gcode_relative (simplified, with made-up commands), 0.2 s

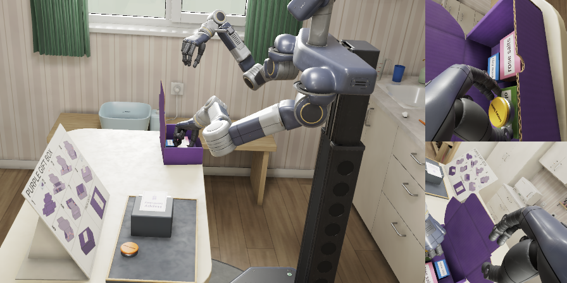R 420 -381 1177, 22 27 -94, 61 71 35, 34, tips 15 22 124, 23 71 125, 6 72 125, -10 40 65, -21 39 59. L 445 -203 883, 28 20 -94, -57 82 0, 51, tips 15 -13 125, 23 -80 126, 6 -79 125, -10 -41 62, -22 -40 56. Base. Camera 519 1554 1747, -10 -90 -43, -99 7 7

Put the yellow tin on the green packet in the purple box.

T1 G91 G1 X0.0 Y0.0 Z0.0 A0.0 B0.0 C0.0 S33.8
T2 G91 G1 X-0.1 Y-0.3 Z2.1 A0.0 B0.0 C0.0 S52.5
T2 M100 (index) 0.8 -1.0 -0.8
T2 M100 (ring) 0.1 -0.7 0.9
T2 M100 (little) 0.8 0.1 1.3
